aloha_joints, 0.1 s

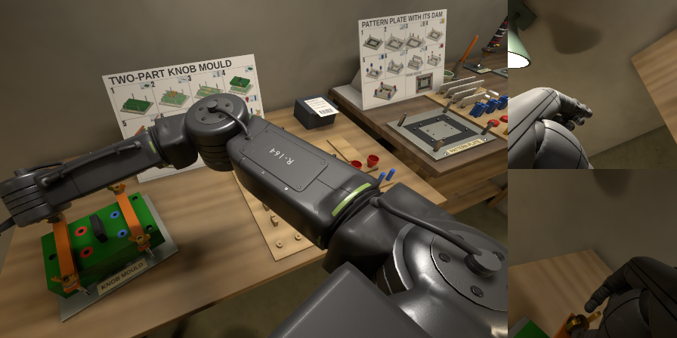R joints 89 3 -102 77 42 -62 88, 614 112 103, 19 12 -98, 98 10 20, 10, tips 13 23 104, 13 55 105, 5 37 62, -8 33 55, -17 33 50. L joints -6 118 26 110 103 -64 33, 477 343 345, 0 0 -100, -100 0 0, 81, tips 13 10 103, 18 -89 104, 3 -90 105, -11 -90 102, -24 -88 86. Torso joints 666. Base. Head -38 46. Camera 117 -49 538, 55 -43 -72, -62 -78 0
[-0.111, 2.062, 0.445, 1.916, 1.801, -1.115, 0.578, 1.00, 0.013, 0.010, 0.103, 0.018, -0.089, 0.104, 0.003, -0.090, 0.105, -0.011, -0.090, 0.102, -0.024, -0.088, 0.086, 1.549, 0.049, -1.772, 1.338, 0.737, -1.076, 1.529, 0.13, 0.013, 0.023, 0.104, 0.013, 0.055, 0.105, 0.005, 0.037, 0.062, -0.008, 0.033, 0.055, -0.017, 0.033, 0.050, 0.666, 0.000, 0.000, 0.000, -0.669, 0.797]

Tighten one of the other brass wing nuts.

[-0.111, 2.065, 0.448, 1.912, 1.807, -1.118, 0.575, 1.00, 0.013, 0.010, 0.103, 0.018, -0.089, 0.104, 0.003, -0.090, 0.105, -0.011, -0.090, 0.102, -0.024, -0.088, 0.086, 1.540, -0.021, -1.750, 1.274, 0.744, -1.243, 1.719, 0.13, 0.013, 0.022, 0.104, 0.013, 0.055, 0.105, 0.004, 0.037, 0.062, -0.008, 0.033, 0.055, -0.017, 0.033, 0.050, 0.664, 0.000, 0.000, 0.000, -0.668, 0.797]
